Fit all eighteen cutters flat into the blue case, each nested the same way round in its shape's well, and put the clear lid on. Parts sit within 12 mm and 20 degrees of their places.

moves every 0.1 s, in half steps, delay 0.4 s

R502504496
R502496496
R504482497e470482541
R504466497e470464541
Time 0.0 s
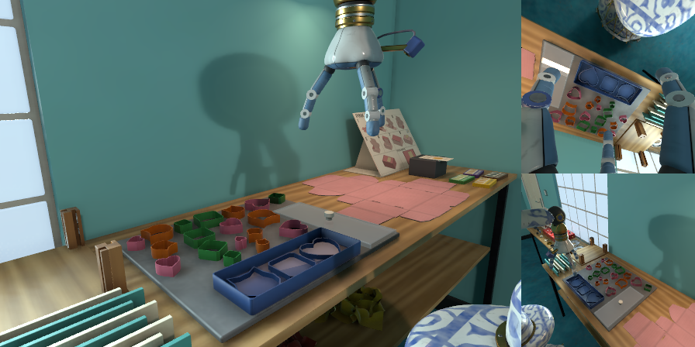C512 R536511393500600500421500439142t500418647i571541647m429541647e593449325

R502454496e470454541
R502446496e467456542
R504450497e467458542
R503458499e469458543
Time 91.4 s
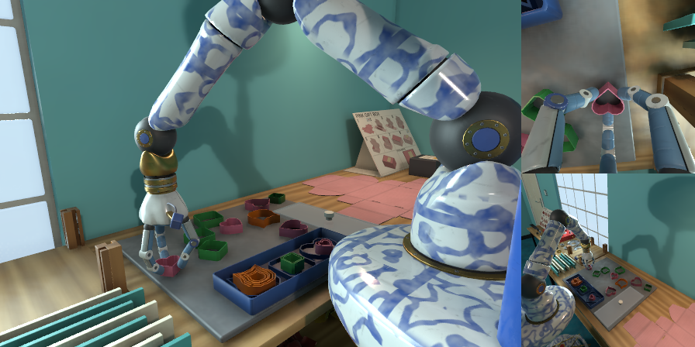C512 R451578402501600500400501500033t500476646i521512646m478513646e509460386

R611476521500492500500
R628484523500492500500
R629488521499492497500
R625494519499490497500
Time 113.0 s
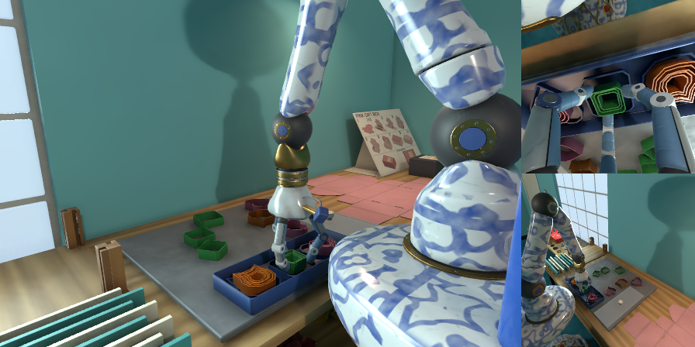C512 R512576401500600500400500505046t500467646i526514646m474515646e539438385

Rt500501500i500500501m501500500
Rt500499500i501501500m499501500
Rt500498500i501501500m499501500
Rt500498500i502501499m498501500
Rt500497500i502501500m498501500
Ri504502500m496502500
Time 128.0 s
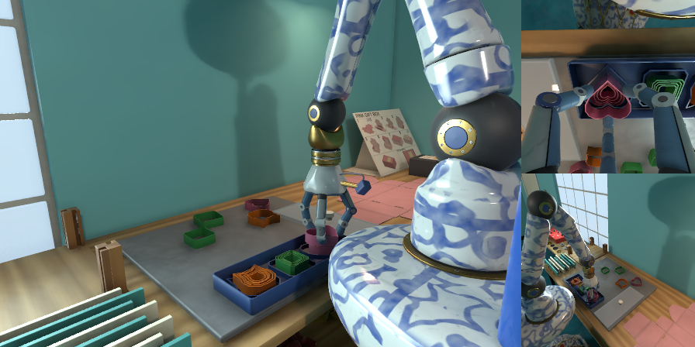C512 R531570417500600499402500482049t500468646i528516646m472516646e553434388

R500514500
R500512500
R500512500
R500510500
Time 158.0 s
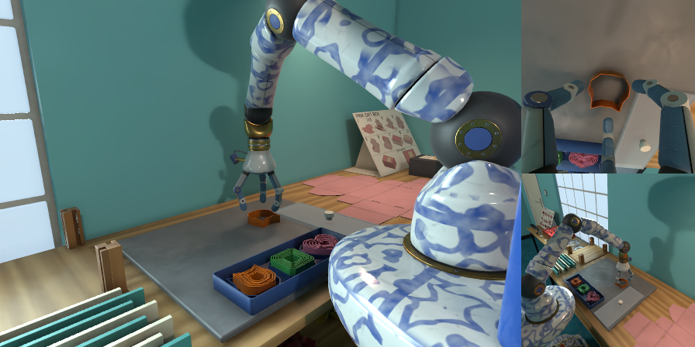C512 R497571468500600500593500537078t500453646i541524647m460524647e514464402

R500516500
R501506498
hold
hold
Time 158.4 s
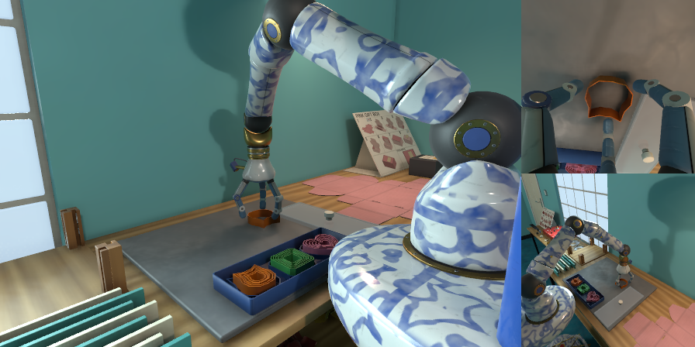C512 R497577469500600500593500537081t500451646i542524646m458524647e513467403

Rt500503500i497499500m502498500
Rt500505500i496498500m504497500
Rt500505500i496498500
Rt500505500i496497500m504498500
Rt500505500i496497500m505498500
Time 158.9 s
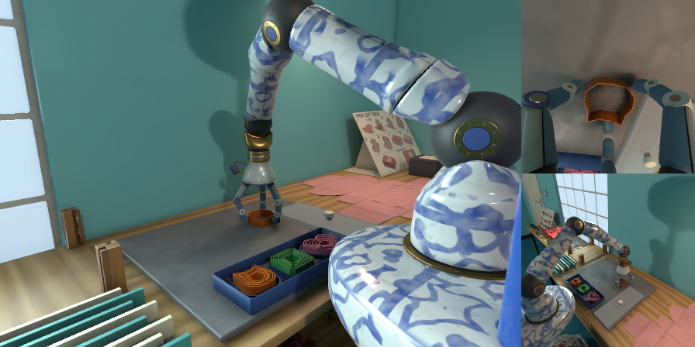C512 R497578469500600500593500537082t500451646i543524646m458524647e513468404

Rt500501500i499499500m501500500
Rt500503499i495497499m505497499
Rt500507499i490495498m509494498
Ri489494498m510494498
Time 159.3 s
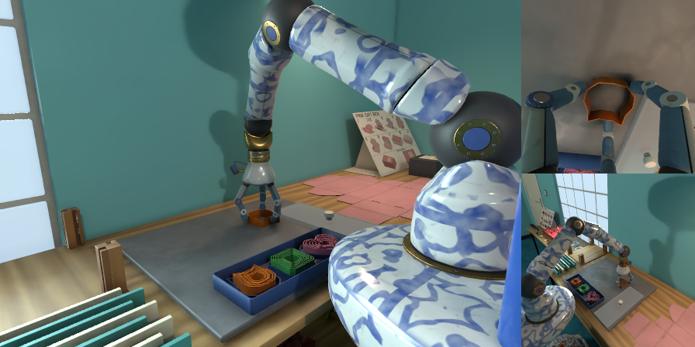C512 R497578469500600500593500537072t500457647i539522646m462522647e513468404

Rt500507499i490495498
hold
hold
R500476500
R501454498500498500500
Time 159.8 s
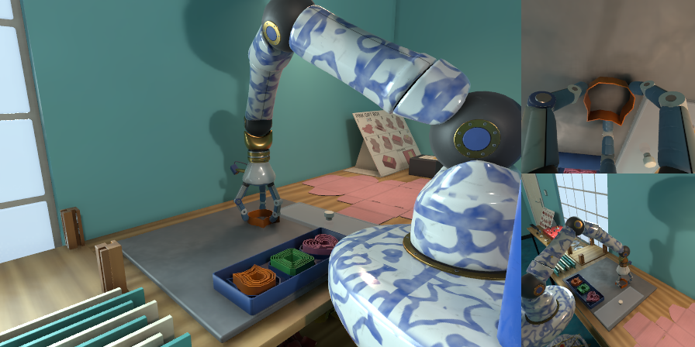C512 R497578469500600500593500537068t500458646i537521646m463521647e513468404

R499446488500488500500
R499454475498474499500
R499468450498446499500
R499480428500422500500
R496488415500410500500
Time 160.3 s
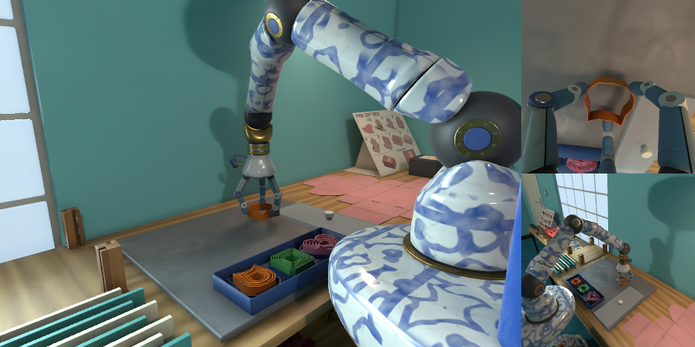C512 R497572468500600501592500538068t500459647i537521646m463521647e514465403

R497490413498406499500
R497492413498406499500
R497492413498406499500
R497494413498406499500
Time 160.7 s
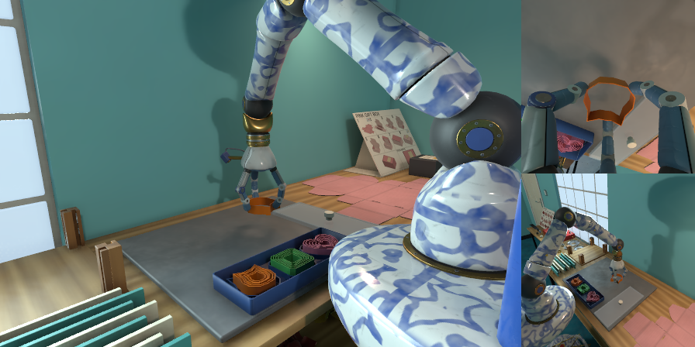C512 R496566456500600501567500574068t500459646i537521646m463521647e518455396

R499496414498408499500i492494499m510496498
R499498414500408500500
R499500414500408500500
R496502415498408499500
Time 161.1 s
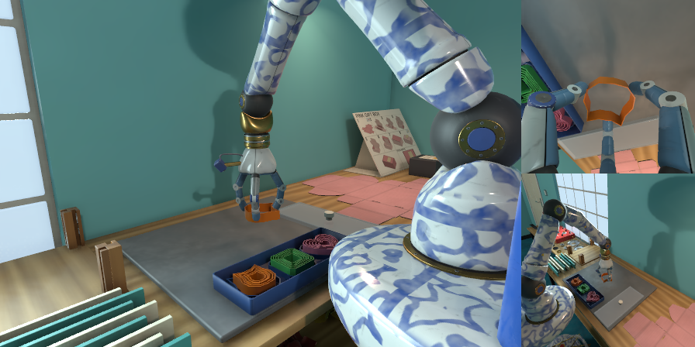C512 R496564440500600500512500599068t500459646i537521646m463520647e526446388

R496506415498408499500i490495498
R496508415498408499500
R499508414498408499500
R498508416500408500500
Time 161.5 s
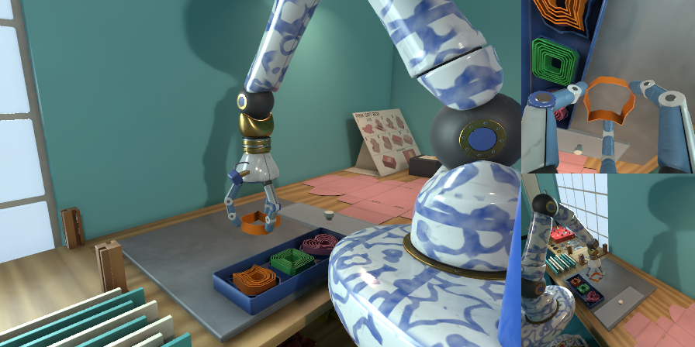C512 R496564419499600501438499579068t500459646i538521647m464521646e533439382

R498510416500410500500
R497508427498420499500
R499510441498436499500
R499518463498460499500
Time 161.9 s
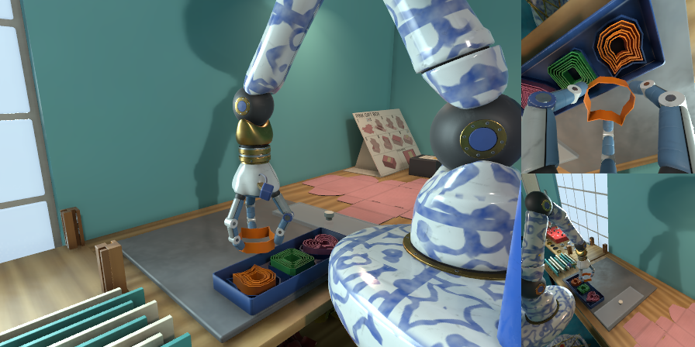C512 R495566401500600500402500521068t500459646i537521647m464521646e537437378

R498524481500480500500
R501516494
Rm508495498
hold
